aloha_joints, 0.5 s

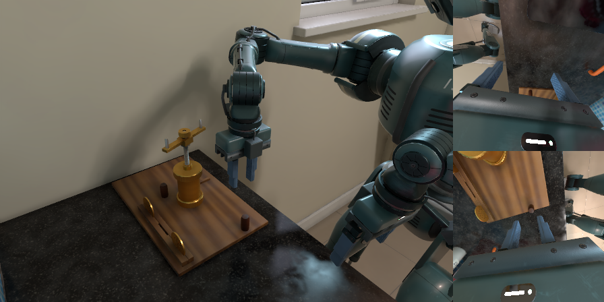R joints 100 31 -96 96 97 -88 145, 472 -111 160, 2 0 -100, -99 -16 -2, 35. L joints 115 51 -112 127 -80 67 -11, 368 142 154, 8 -19 -98, 99 11 6, 100. Torso joints 375. Base. Camera 733 402 586, -34 -78 -52, -91 40 -1
[2.004, 0.886, -1.957, 2.221, -1.398, 1.167, -0.196, 0.91, 1.737, 0.544, -1.669, 1.680, 1.695, -1.541, 2.538, 0.32, 0.375, 0.000, 0.000, 0.000]

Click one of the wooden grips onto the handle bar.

[2.083, 0.951, -1.998, 2.274, -1.348, 1.384, -0.294, 0.91, 1.639, 0.462, -1.725, 1.724, 1.595, -1.438, 2.484, 0.32, 0.374, 0.000, 0.000, 0.000]
